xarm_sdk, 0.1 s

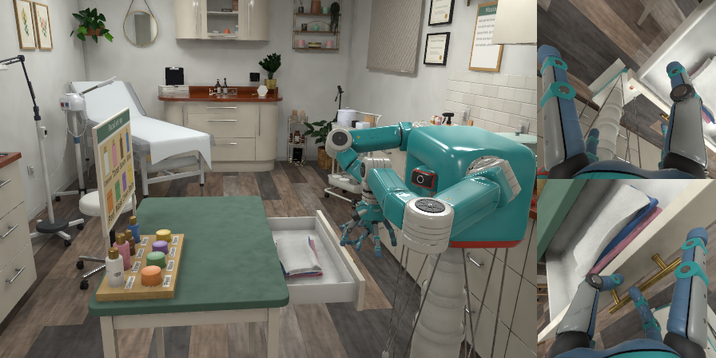R 331 -100 788, 74 12 -67, -66 -10 -74, 14, tips 0 -14 123, 92 0 113, 0 14 123, -96 0 109. L 325 204 919, 0 -1 -100, 100 7 0, 126, tips 0 73 123, 95 0 109, 0 -73 123, -97 0 108. Base. Camera 583 1290 1426, 2 -96 -29, -100 -3 2
right.set_servo_cartesian([330.6, -100.0, 788.5, -131.9, 0.2, -81.3])
right.set_gripper_position(94)
right.move_thumb(0.0, -13.7, 122.9)
right.move_index(91.5, 0.0, 112.7)
right.move_middle(0.0, 13.6, 123.3)
right.move_ring(-95.9, 0.0, 108.9)
left.set_servo_cartesian([324.6, 204.4, 918.6, 179.9, 0.5, 94.1])
left.set_gripper_position(850)
left.move_thumb(0.0, 72.6, 123.2)
left.move_index(95.3, 0.0, 109.4)
left.move_middle(0.0, -72.9, 123.1)
left.move_ring(-96.7, 0.0, 108.2)
base.move(0.0, 0.0, 0.0)

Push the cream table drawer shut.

right.set_servo_cartesian([339.5, -94.8, 778.6, -128.7, 0.5, -81.3])
right.set_gripper_position(98)
right.move_thumb(0.0, -13.8, 122.9)
right.move_index(94.5, 0.0, 109.7)
right.move_middle(0.0, 13.5, 123.3)
right.move_ring(-96.5, 0.0, 108.6)
left.set_servo_cartesian([318.7, 212.2, 922.3, 180.0, 0.4, 94.1])
left.move_thumb(0.0, 72.5, 123.7)
left.move_index(96.7, 0.0, 108.2)
left.move_middle(0.0, -72.8, 123.1)
left.move_ring(-96.6, 0.0, 108.3)
